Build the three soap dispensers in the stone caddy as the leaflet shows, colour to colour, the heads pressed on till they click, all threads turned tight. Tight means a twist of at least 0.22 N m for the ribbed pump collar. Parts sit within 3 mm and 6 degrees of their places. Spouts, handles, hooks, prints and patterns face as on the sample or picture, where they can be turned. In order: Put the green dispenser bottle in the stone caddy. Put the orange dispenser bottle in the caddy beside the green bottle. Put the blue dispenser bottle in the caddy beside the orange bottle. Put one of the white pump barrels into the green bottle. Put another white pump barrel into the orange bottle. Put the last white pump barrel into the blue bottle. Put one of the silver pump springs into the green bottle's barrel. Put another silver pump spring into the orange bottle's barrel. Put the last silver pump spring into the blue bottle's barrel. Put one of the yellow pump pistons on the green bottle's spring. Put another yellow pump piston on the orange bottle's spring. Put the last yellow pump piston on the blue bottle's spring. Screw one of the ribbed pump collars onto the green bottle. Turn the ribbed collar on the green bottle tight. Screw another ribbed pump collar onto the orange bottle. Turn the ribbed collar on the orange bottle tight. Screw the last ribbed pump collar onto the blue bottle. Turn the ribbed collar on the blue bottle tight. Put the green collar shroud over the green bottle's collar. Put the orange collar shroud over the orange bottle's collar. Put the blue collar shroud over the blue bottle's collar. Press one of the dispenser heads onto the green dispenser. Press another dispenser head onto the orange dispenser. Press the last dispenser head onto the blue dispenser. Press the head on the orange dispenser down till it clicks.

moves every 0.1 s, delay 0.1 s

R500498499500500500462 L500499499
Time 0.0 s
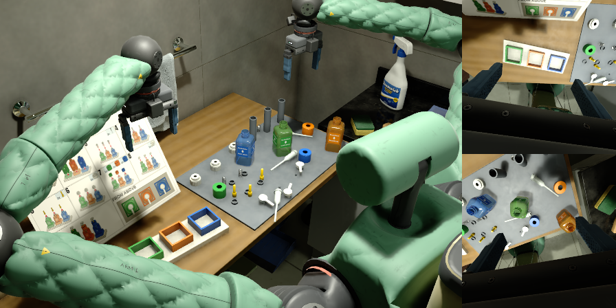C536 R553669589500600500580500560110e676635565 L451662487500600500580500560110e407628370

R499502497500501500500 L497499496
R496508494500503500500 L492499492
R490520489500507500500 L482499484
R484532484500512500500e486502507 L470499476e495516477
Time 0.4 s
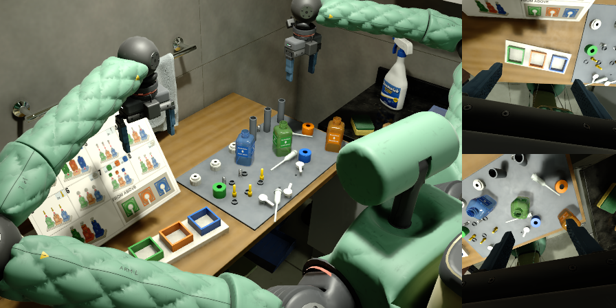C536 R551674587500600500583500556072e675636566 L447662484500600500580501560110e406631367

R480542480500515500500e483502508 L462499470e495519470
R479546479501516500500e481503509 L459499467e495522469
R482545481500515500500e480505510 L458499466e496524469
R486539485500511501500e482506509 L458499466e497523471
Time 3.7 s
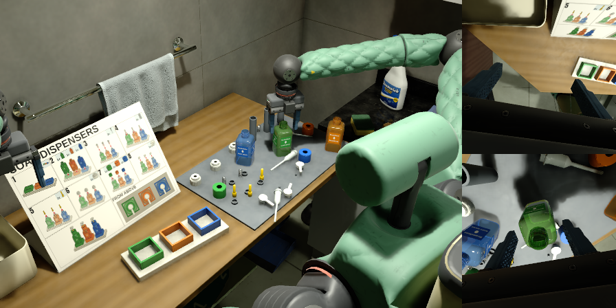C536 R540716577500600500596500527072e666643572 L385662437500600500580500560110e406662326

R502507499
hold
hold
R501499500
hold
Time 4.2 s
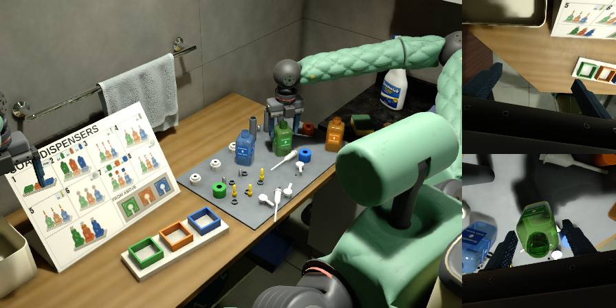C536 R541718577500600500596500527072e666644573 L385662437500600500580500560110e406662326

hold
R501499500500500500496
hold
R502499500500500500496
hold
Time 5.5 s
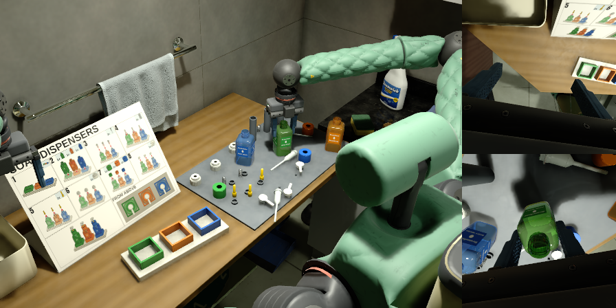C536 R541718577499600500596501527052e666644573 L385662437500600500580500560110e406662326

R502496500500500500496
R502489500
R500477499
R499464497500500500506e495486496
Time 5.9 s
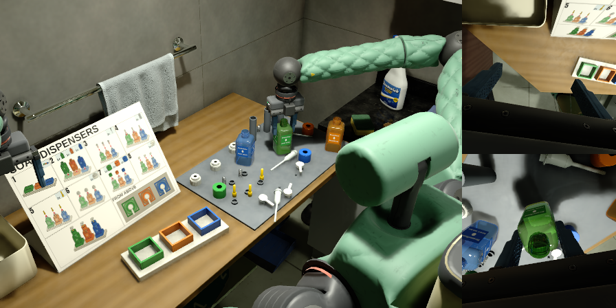C536 R541714577500600500596500527052e666643572 L385662437500600500580500561110e406662326

R495453492e491480495
R489448484500499500500e484476495
R480453474500497500500e475474496
R472463465500496500500e466474497
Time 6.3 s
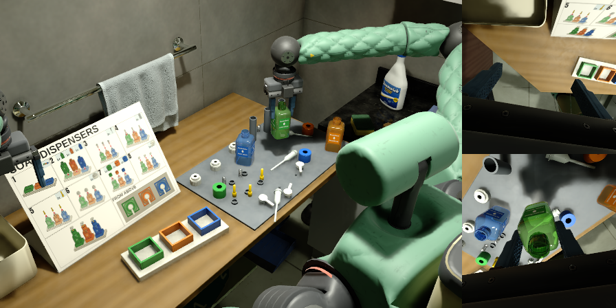C536 R535694571500600500596500529051e662633569 L385662437500600500580500561110e406662326

R466475458500496500500e459476499
R464486455500496500500e455479500
R464495453499496500500e452482500
R464499453499495501500e451485499
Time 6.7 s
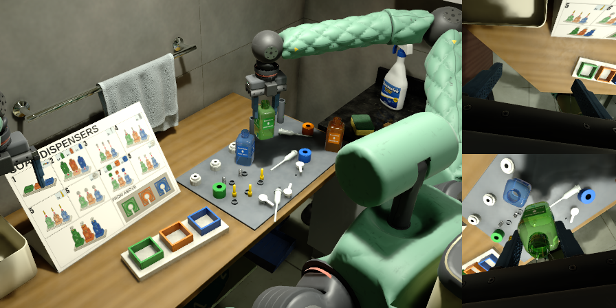C536 R519687552500600500594500535051e645623568 L385662437500600500580500560110e406661326

R463501453500495501500e448485497
R462501452500496501500e444486495
R462501453500496500500e444488494
R462501453499495500500e442489491
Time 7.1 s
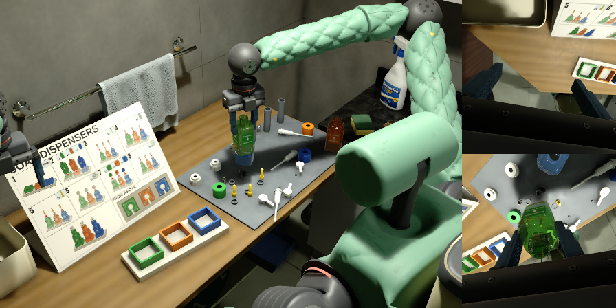C536 R503688532500600501591500541051e623616565 L385662437500600500580500560110e406661326

R462501452500495500500e442490489
R463501452500495501500e442492487
R463500453500496501500e443494485
R462501452499496501500e442496483
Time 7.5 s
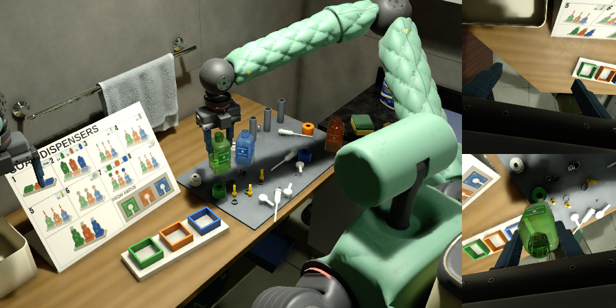C536 R485688511500600501588499547051e600610559 L385662437500600500580500560110e406661326

R463501453499495501500e442498481
R463501453500495500500e442499478
R463501453500496500500e443501476
R462501451500496501500e443502474
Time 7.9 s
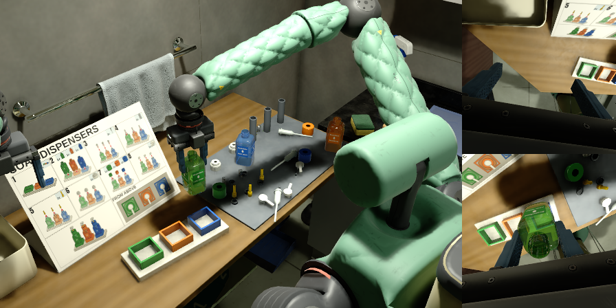C536 R468690491501600500585499553051e577608550 L385662437500600500580500560110e406661326

R463500454500495501500e446504473
R462501453500495501500e445506470
R464506455500496501500e447510470
R466511456500496501500e449513470
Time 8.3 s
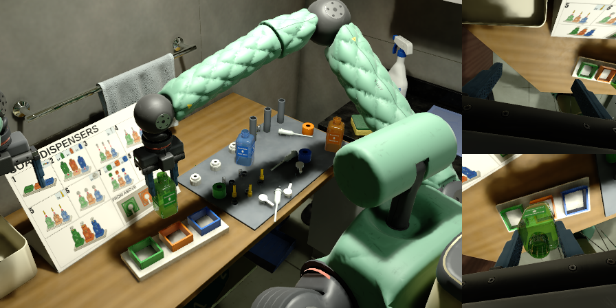C536 R452691471500600501581499559051e556609537 L385662437500600500580500560110e406661326

R473518465500497500500e456516475
R482523477500498500500e466517484
R492522489499499501500e478515493
R499517496
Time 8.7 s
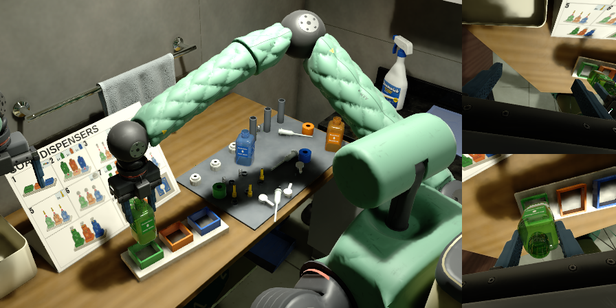C536 R442701460500600500579499561051e544613530 L385662437500600500580500560110e406661326

R502509499
R502503500
hold
hold
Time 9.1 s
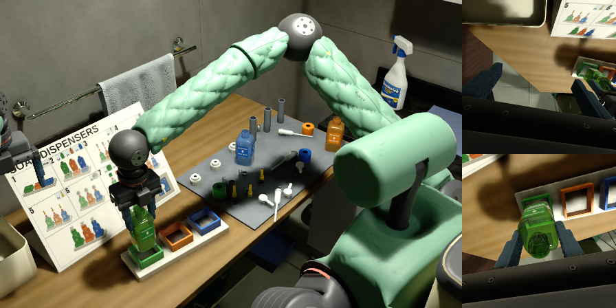C536 R443704460500600500579500561051e543614530 L385662437500600500580500560110e406661326

R501498500
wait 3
R501498500
hold
R502498500
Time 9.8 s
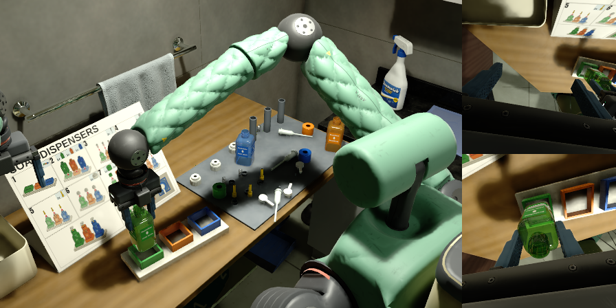C536 R443703460500600500579500561051e543614530 L385662437500600500580500560110e406661326

R502498500
R502499500
R502504499501500500500
R502509499501499500500
R502512499
R502514500
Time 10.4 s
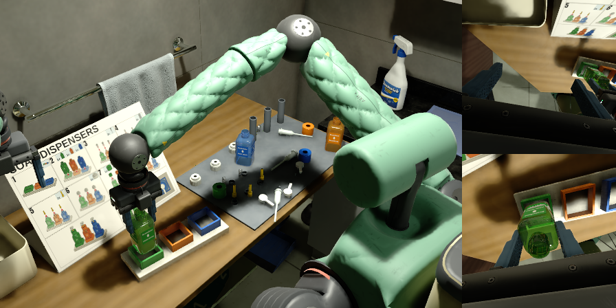C536 R443707460500600501578499562051e542616530 L385662437500600500580500560110e406661326

R502515499
R502514499
R502512500
R501509500e492507497
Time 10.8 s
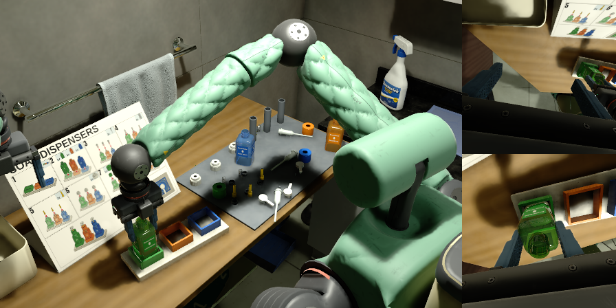C536 R443714460500600501578499562051e540619531 L385662437500600500580500560110e406661326

R501504500e493504496
Re494505498
hold
hold
R501499500500500500521
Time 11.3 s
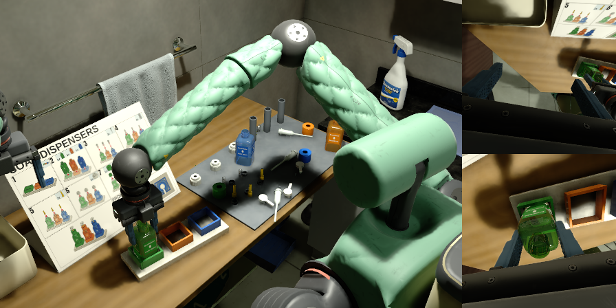C536 R443715460500600501578499562051e540618531 L385662437500600500580500560110e406661326

hold
hold
hold
R502497500
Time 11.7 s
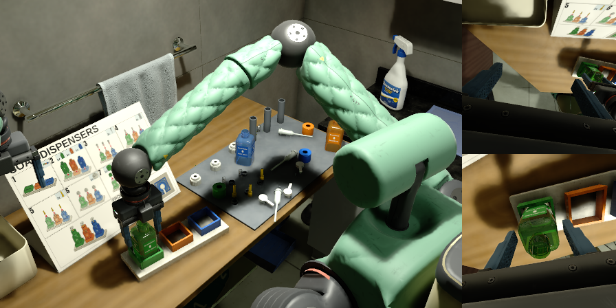C536 R443715460500600501578499562072e540618530 L385662437500600500580500560110e406661326

R502491500
R502483500
R502470501
R506460504500501500500
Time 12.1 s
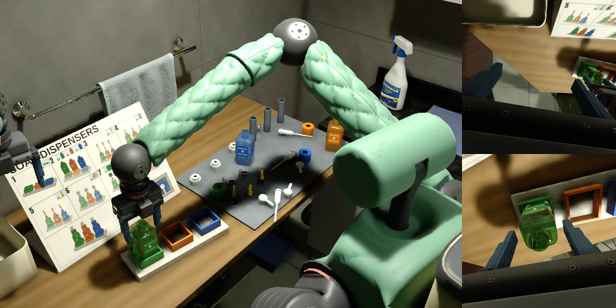C536 R443708460500600501578499562072e542616531 L385662437500600500580500560110e406661326

R520462515500504500500e522485508
R535470529500507500500e535483517
R544481537500508500500e542489525
R546490539500509500500e543494527
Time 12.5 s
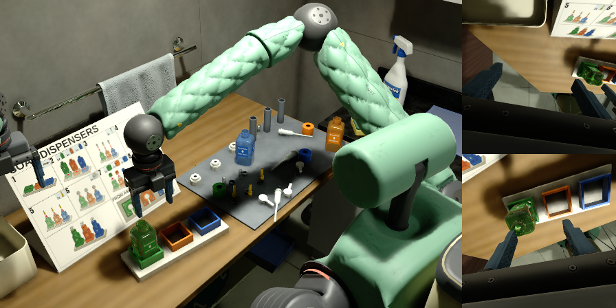C536 R456696470500600501583500555072e558608538 L385661437500600500580500560110e406661326

R547495540500509500500e544497527
R546497539500509500500e545498526
R547498539500509499500e547500525
R548498540500509499500e548502523
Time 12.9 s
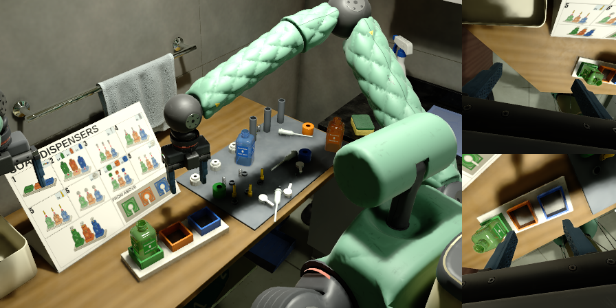C536 R475695487500600501590500543072e581606549 L385662437500600500580500561110e406661326

R549498541500510500500e551503522
R548498541500510500500e551505520
R547498539500509499500e550507517
R547498539500509499500e551509515
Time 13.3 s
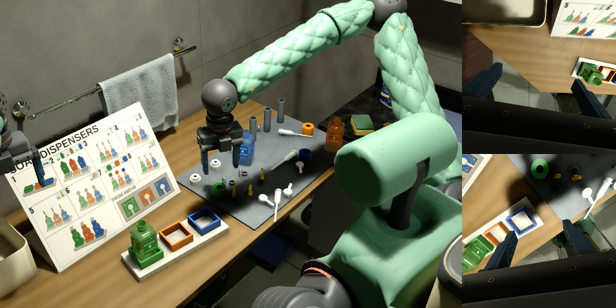C536 R496695505500600500595500530072e607607558 L385662437500600500580500560110e406661326

R546498539500509500500e553510514
R547498540501509500500e554512512
R548499541501509500500e555515510
R547498540500509500500e554517507
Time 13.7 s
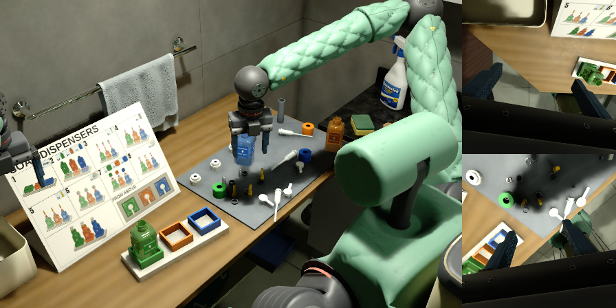C536 R516694522499600501599500517072e633611562 L385662437500600500580500560110e406661326

R548498540500509499500e554519505
R547498540500509499500e552521503
R548498541500510500500e555523501
R546498540501509500500e551523499
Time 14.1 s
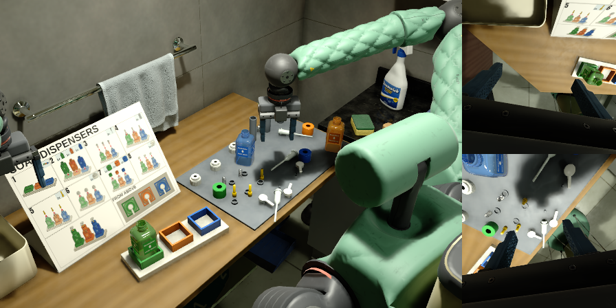C536 R536694540499600500600501503072e659620563 L385662437500600500580500561110e406661326

R548498540501509499500e549526498
R547498540500509499500e547528496
R547498540500509500500e546531495
R547499541500509500500e544544499
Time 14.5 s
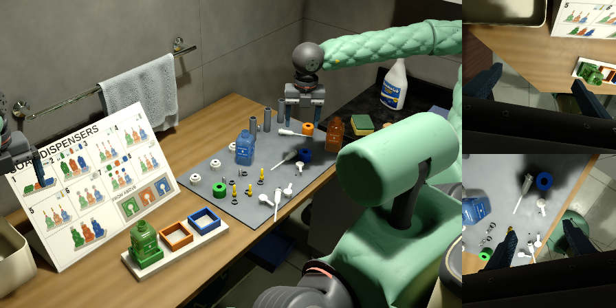C536 R556694557500600500599500489072e683634561 L385662437500600500580500561110e406662326

R546498540501509500500
R547499541501510499500
R546500539500509499500
R543503536500508500500e528528490
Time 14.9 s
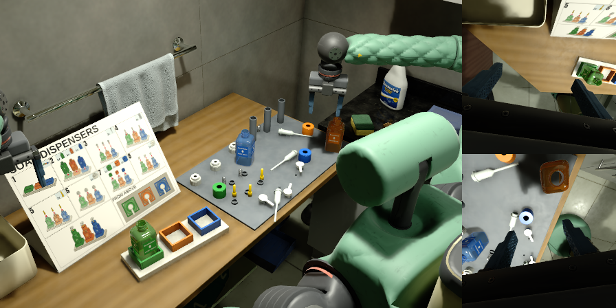C536 R576694574500600500597500476072e701652557 L385662437500600500580500561110e406662326

R531511526501506500500
R520517517501504499500
R509518508
R502512502
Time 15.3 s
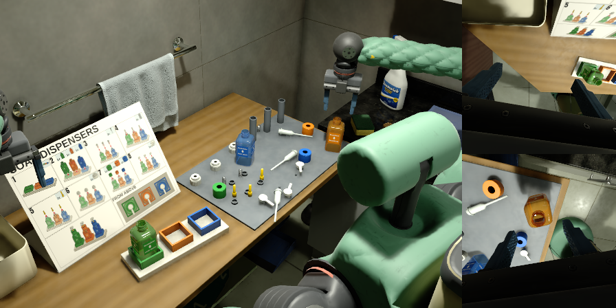C536 R585701582500600500595500470072e708660555 L385661437500600500580500561110e406661326

R500506499
hold
hold
hold
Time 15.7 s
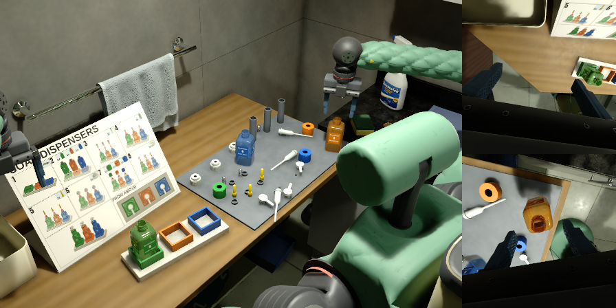C536 R585703582500600500595500470072e708661555 L385661437500600500580500560110e406661326

hold
hold
hold
R500499499
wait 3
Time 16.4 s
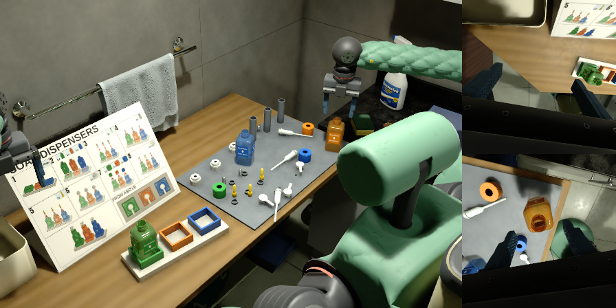C536 R585703582500600500595500470072e708661555 L385662437500600500580500560110e406661326

R501505500
R502511500500499501500
R502517500e498513504
R501520500e499512504
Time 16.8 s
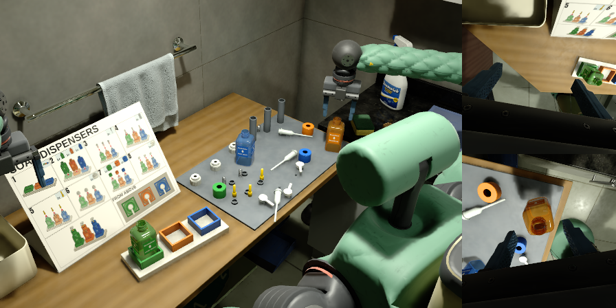C536 R585707582500600500596500471072e708664555 L385662437500600500580500560110e406662326

R501522500
R501520499
R501517499
R501512499
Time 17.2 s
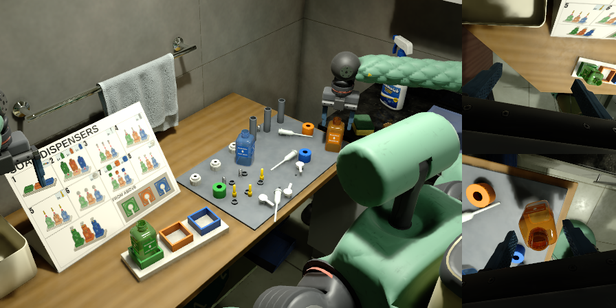C536 R585716582500600500596500471072e709668556 L385661437500600500580500560110e406662326

R501507499
hold
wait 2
R501498500500500500496
hold
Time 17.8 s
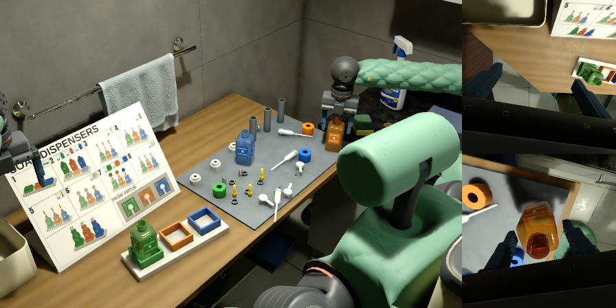C536 R585718582500600500596500471072e709668556 L385661437500600500580500560110e406662326

R500499499
hold
R501499499500500500496
hold
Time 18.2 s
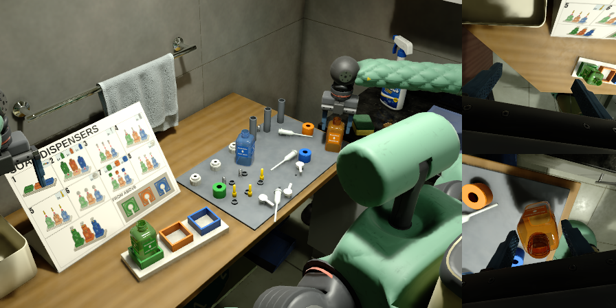C536 R585718582500600500596500471064e709668556 L385662437500600500580500560110e406662326

R501499500500500500496
hold
R501499499500500500496
hold
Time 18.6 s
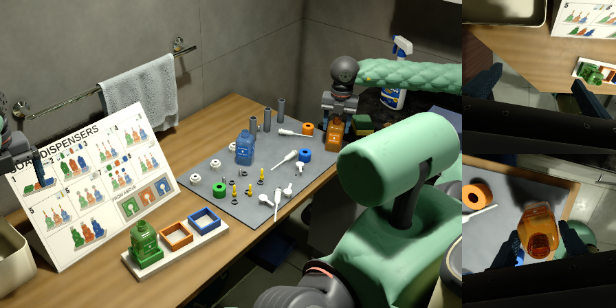C536 R585718582500600500596500471056e709668556 L385661437500600500580500560110e406662326

R501498499500500500496
hold
R501499500500500500496
hold
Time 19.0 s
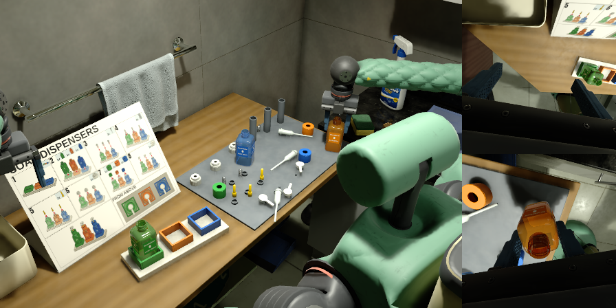C536 R585718582500600500596500471052e709668556 L385661437500600500580500560110e406662326

R501495499500500500496
R501488499
R495479495500498500500
R486469487500496500506e485478507
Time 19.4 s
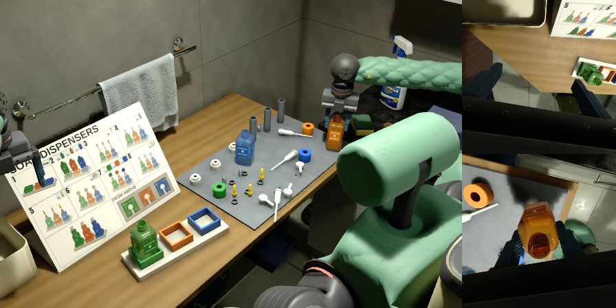C536 R584714582500600500596500472052e708667556 L385661437500600500580500561110e406662326

R475467476500494500500e476468510
R464474466500492500500e467465514
R455483460500490500500e458463518
R452491458500490501500e453465518
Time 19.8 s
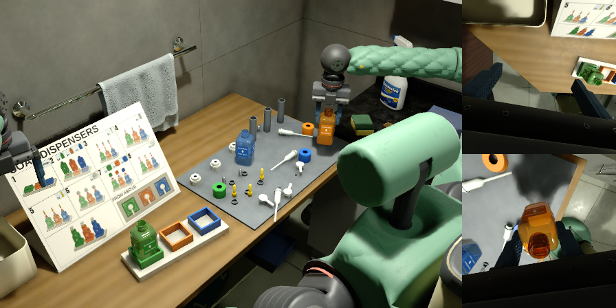C536 R570703569500600500599500483051e695653561 L385661437500600500580500561110e406661326

R453496457500490501500e450467517
R453497456500489500500e445468516
R455497458499489500500e443469513
R453498457499489501500e440471512
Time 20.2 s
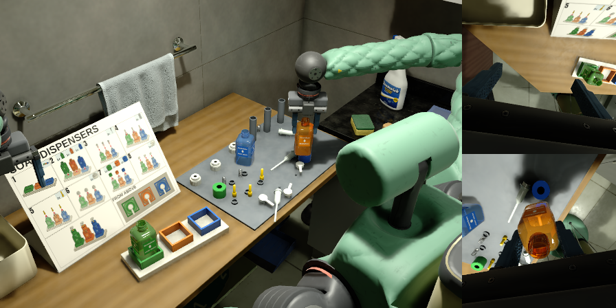C536 R549702551501600501600499499051e673638567 L385662437500600500580500560110e406662326

R454498458499490501500e438474510
R453497457500489501500e435476508
R453497457500489501500e432478504 L502498500
R453497458500489501500e432481502
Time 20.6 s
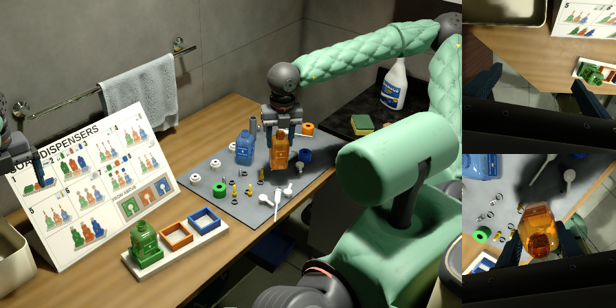C536 R528701533500600501599499514051e647627570 L385662437500600500580500560110e406661326

R453497458499489501500e431484499
R453497457499490500500e430486496
R454497458500490500500e431490494
R454497458500489501500e432492491
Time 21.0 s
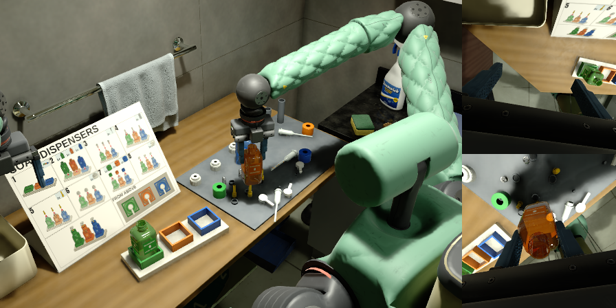C536 R507700514501600500595499530051e619619568 L385662437500600500580500560110e406661326

R454497458499489501500e432494488
R454497459499490501500e434497485
R453497457500489501500e432499482
R454497458500489501500e436502480
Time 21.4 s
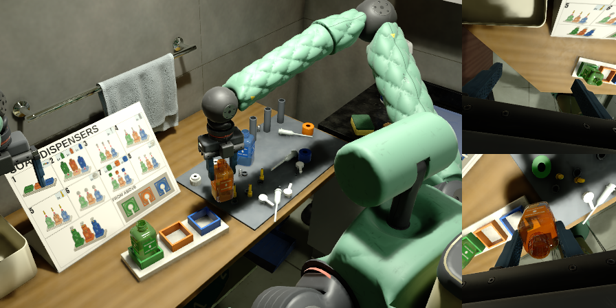C536 R487700496501600500589499545051e591616561 L385662437500600500580500560110e406661326

R455497459500490501500e437504478
R456498460500490500500e440506477
R461500464500491501500e446508477
R467505469500492501500e454510480
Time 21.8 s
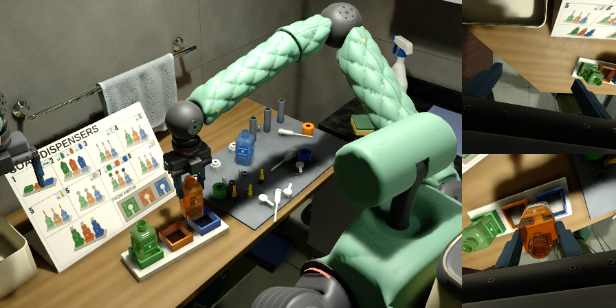C536 R467700479501600500582499558051e567616551 L385662437500600500580500560110e406661326

R479507481500495501500
R491509491
R499507497
R501503500
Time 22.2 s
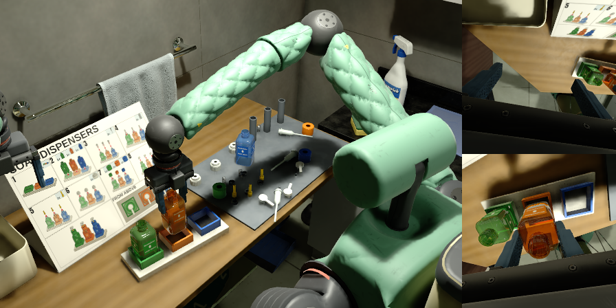C536 R461703474500600500579500561051e559619548 L385662438500600500580500560110e406661326

hold
hold
hold
R502504500499499500500
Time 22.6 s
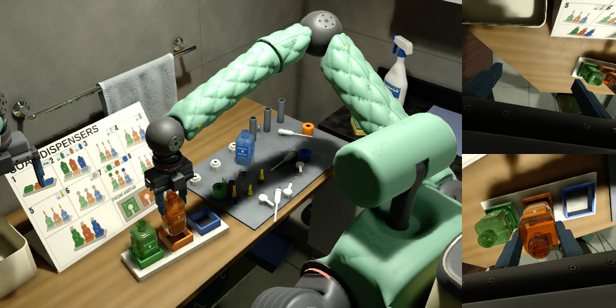C536 R461704474500600500579500561051e559619548 L385662437500600500580500561110e406661326

R502509500
R502513500
R501514500
R501514500e491508500
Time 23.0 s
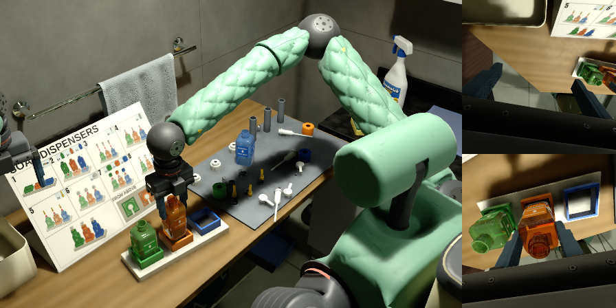C536 R461709474500600499578500562051e558622549 L385662437500600500580500560110e406661326

R501514500
R502511499
R502509500
R501504500
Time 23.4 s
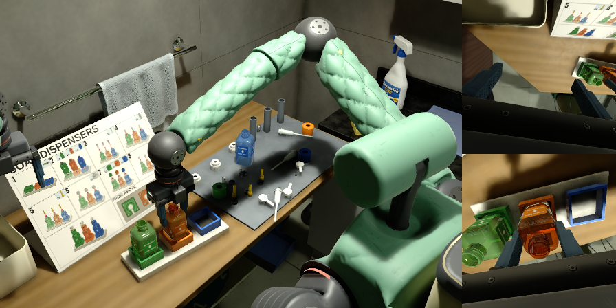C536 R461715474500600499578500562051e556624549 L385662437500600500580500560110e406661326

hold
hold
R502499500500500500521
hold
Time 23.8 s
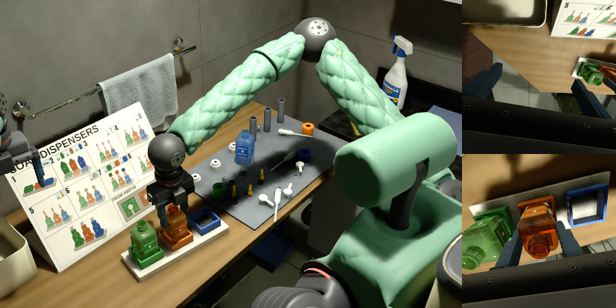C536 R461715474500600500578500562051e556624549 L385662437500600500580500560110e406661326

hold
R501499500
R501498499
R501492499
